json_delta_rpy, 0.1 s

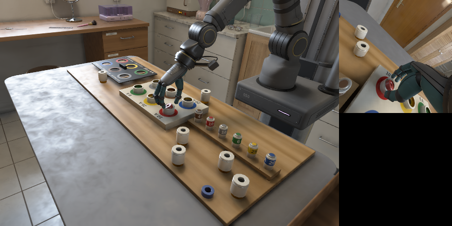R 538 -75 67, 0 0 -100, 99 -16 0, 33, tips 13 16 105, 20 62 106, 5 62 105. Base. Camera 938 408 408, -55 -66 -52, -78 62 4

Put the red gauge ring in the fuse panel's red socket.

{"arm": {"position": {"x": 2.3, "y": 0.5, "z": 2.5}, "grip": 0.42}}
